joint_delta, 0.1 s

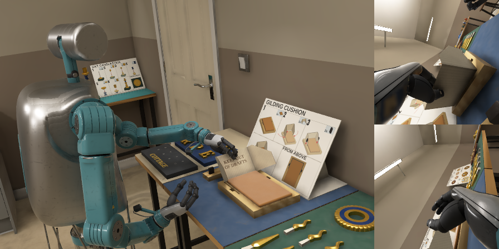R joints -6 12 -43 77 50 91 59, 340 -167 912, 70 31 65, 32 -94 10, 24, tips 15 27 124, 22 66 126, 4 66 125. L joints 43 3 -31 60 94 -44 -103, 599 -54 901, 50 -53 -68, 4 80 -60, 0, tips 15 -40 124, 20 -51 125, 4 -52 124. Torso joints 326. Base. Camera -104 -1216 1519, 39 86 -32, 89 -44 -11

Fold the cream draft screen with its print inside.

R500500500501500500500501t500499500i500499500m500500500 L505500491500488504513500t503488496i500508497m500505498 B500500500
